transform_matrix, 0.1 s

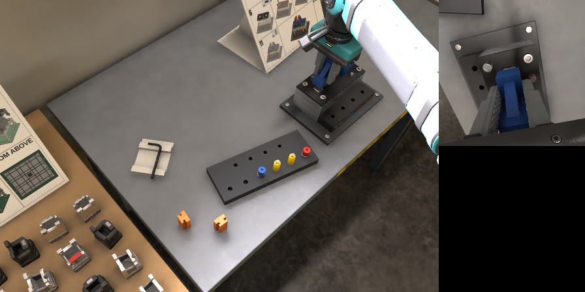R 607 -480 124, 0 0 -100, 98 -22 0, 28. Camera 428 200 823, 32 -44 -84, -81 -59 0
matrix: 0.218 0.976 -0.001 0.607 0.976 -0.218 0.002 -0.480 0.002 -0.002 -1.000 0.124; gripper: 0.028

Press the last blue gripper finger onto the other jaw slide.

matrix: 0.218 0.976 -0.002 0.608 0.976 -0.218 0.002 -0.480 0.002 -0.002 -1.000 0.118; gripper: 0.000
